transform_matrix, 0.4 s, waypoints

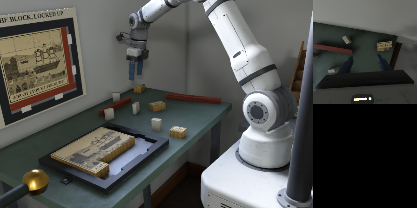R 665 -105 102, 13 6 -99, 32 -95 -1, 72. Base. Camera -201 803 461, 60 -71 -37, -78 -63 -4
matrix: 0.937 0.324 0.131 0.665 0.319 -0.946 0.057 -0.105 0.143 -0.011 -0.990 0.102; gripper: 0.072
base: 0.000 0.000 0.000

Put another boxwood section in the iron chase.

matrix: 0.921 0.355 0.158 0.711 0.350 -0.935 0.060 -0.175 0.169 0.000 -0.986 0.078
